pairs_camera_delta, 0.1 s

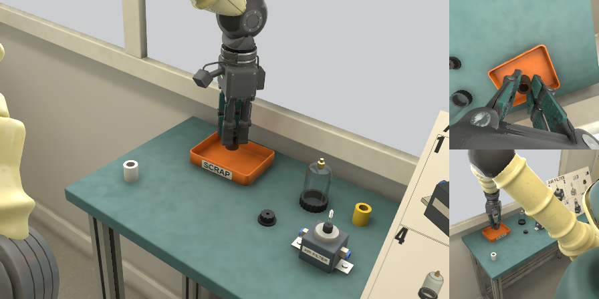R 16 -35 932, -6 84 54, -23 -54 81, 22. Camera 1353, 5 -84 -54

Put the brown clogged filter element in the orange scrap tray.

position x=+0 y=+16 z=+15 rotation rx=+0.1 ry=+0.1 rz=-0.1 grip=-22
